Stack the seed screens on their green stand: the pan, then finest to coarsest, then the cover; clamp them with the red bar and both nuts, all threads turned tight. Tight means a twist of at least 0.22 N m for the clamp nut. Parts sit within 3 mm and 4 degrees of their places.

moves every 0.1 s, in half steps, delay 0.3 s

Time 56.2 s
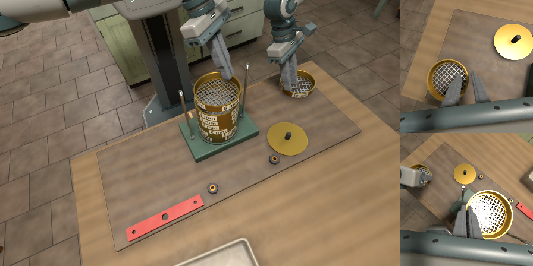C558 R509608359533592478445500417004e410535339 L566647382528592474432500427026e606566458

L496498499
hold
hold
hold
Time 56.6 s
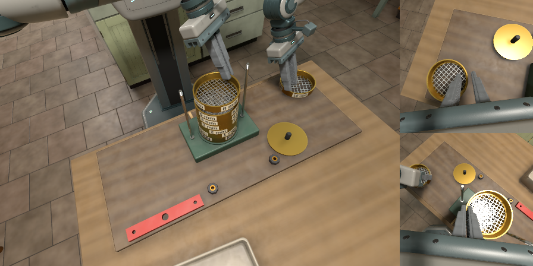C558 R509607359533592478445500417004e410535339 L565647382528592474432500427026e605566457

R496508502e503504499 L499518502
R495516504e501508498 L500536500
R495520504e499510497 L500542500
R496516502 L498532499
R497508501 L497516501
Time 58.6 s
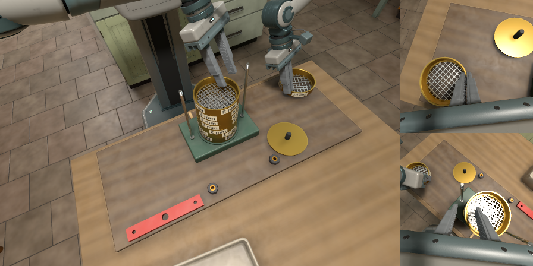C558 R508608359533592478445500417050e409535339 L564652382527593474431500428004e605567456

R441476390500470507500e449510493 L398410503521530509500e478446428
R439488389500468507500 L395410508520530510500e473442428
R436502389500468507500 L394410510518530512500e469440430
R435516391500468507500 L392412508517530511500e464444427
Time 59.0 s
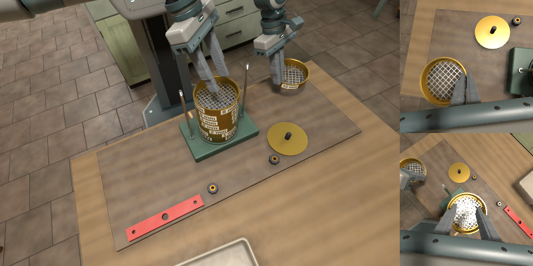C558 R501601345532593483457498410050e397533338 L551638381520595476421502438004e603561449

R437532395498468506500 L390412505512530510500e460446426
R438548400499468504500 L388414503506530509500e454448425
R440564406499468504500 L387418501500530507500e452448428
R441576414499468504500 L386420495497530505500e445444426
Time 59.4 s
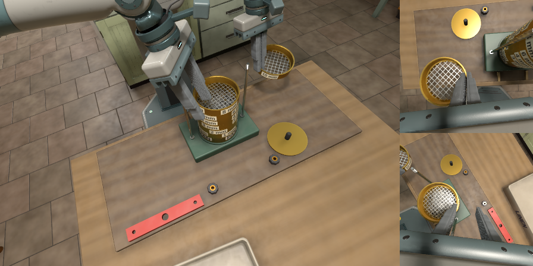C558 R491600325530595490476497403050e385538336 L533622382511598484411502454004e598550436

R444586421499468504500 L386424488491530503500e436444425
R446590425499468504500 L387428476486530500500e430444424
R449594428499468504500 L390440457481530500500e423454424
R448598433501468503500 L395454434479530499500
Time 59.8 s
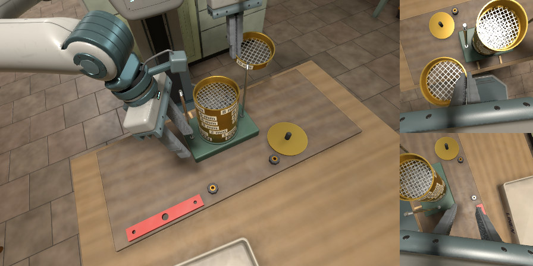C558 R480611307529596496496498400050e379547335 L513608382504599485404499471004e590540423

R450600434501468503500 L414476408478530497500
R452598435501468503500 L436498394479530496500
R456590440499470502500 L463516392483528496500
R462578449500474500500 L482524400485524497500
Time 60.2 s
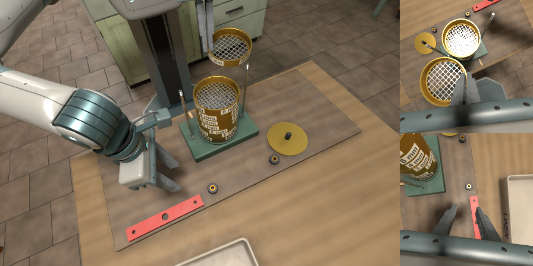C558 R471628294527596503516499401050e379558334 L494597375500597474401498490004e576531409

R470560461500480500500 L495524423488518500500
R479542474499484502500 L502522446493514500500e502528494
R487522487 L504514472
hold
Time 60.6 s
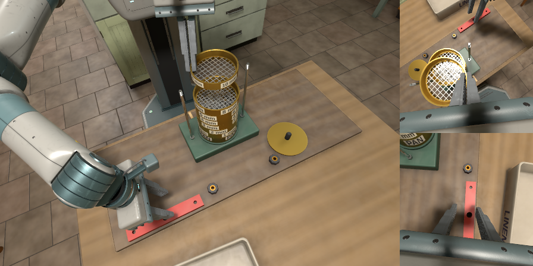C558 R463645283525596509534500406050e384569335 L484598356497594465400499508004e569535401

L500498500498500499500
hold
hold
hold
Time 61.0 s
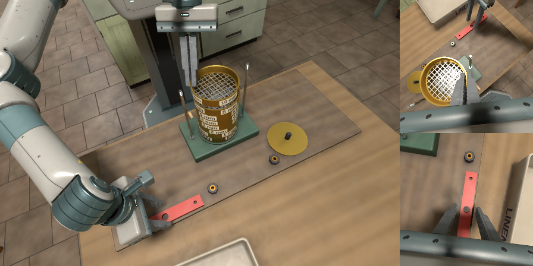C558 R460651279524597511541500409050e387572335 L485602348494593463401499514004e569538400

R501498503
R503498502 L502498504
hold
R502498504 L502498504
hold
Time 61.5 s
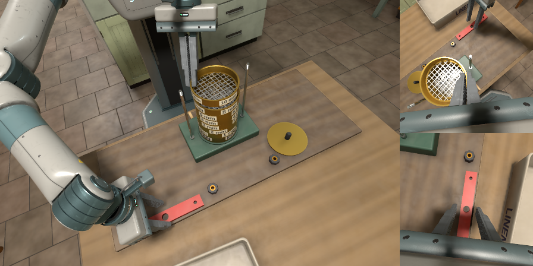C558 R460651279523597511540500409050e387572335 L485602348495593462401500514004e569538400

hold
hold
R501506503 L501508503
R501514503 L501516503498500499500
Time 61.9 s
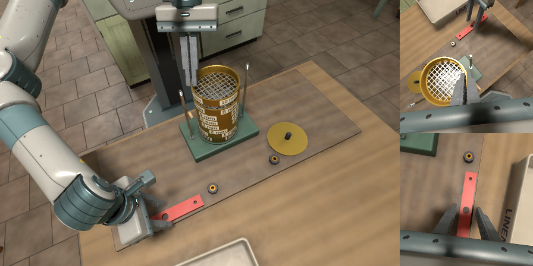C558 R460651279523597511540500409050e388572335 L485602349495593462401500514004e569538400

R501524503 L502520501
R499526502 L502518501
R499524502
R499518502499500497500 L499504502
R501510503
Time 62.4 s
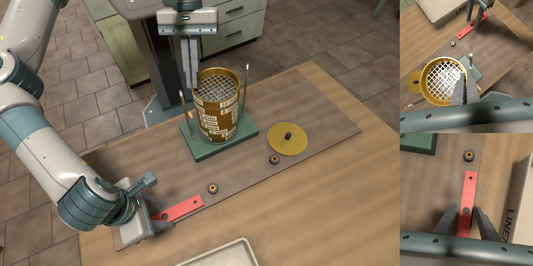C558 R460654279523597511540500409050e388574335 L485604349495592462401500514004e569540400

hold
hold
hold
R498498503499500502460 L499500502500500500522
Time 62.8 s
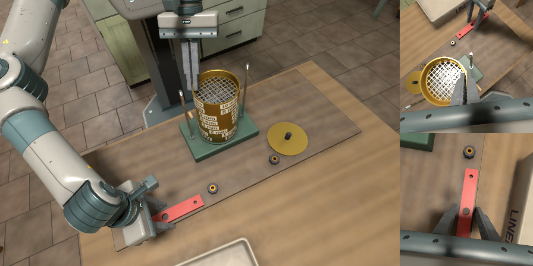C558 R460658279524596511540500409050e389576335 L485605349495592462401500514004e569541399

R498498503499500502460
R499496502500500500467
hold
hold
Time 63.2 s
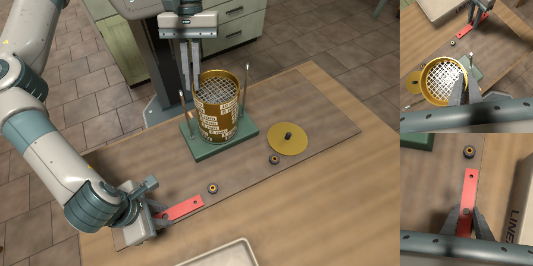C558 R460658279524596510540500409033e389576335 L485606349495592462401500514024e569541399

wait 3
R499496504
hold
R498496503
hold
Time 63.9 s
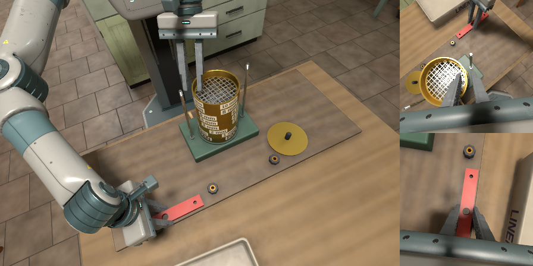C558 R460658279524596511540500409033e389576335 L485606348495592462401500514026e569541399

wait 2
L502480504500500500514
L509460501500498500500
L534446491500494500500
L565448480500490500500
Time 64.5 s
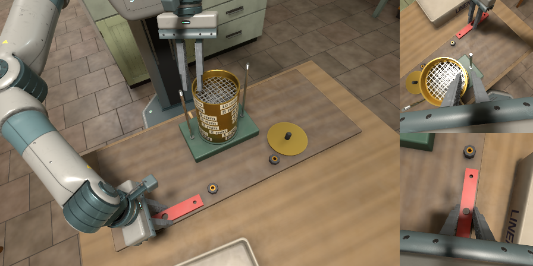C558 R460658279524596511540500409033e389576335 L485606348495592462401500514026e569541399

L593454470500486500500
L611462465500484500500e552490555
L619476463500482500500
L623488465498482499500
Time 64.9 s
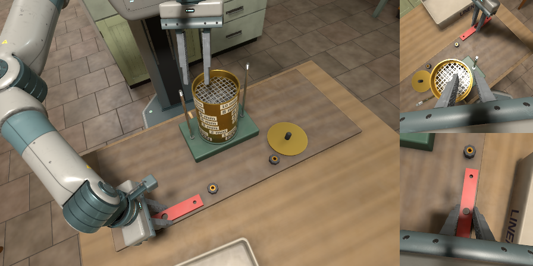C558 R460658279525596511540500409033e388576335 L490598347496592462401500511040e572537403

L622504467498482499500
L619522468498482499500
L614544472498482499500
L605564478498482499500
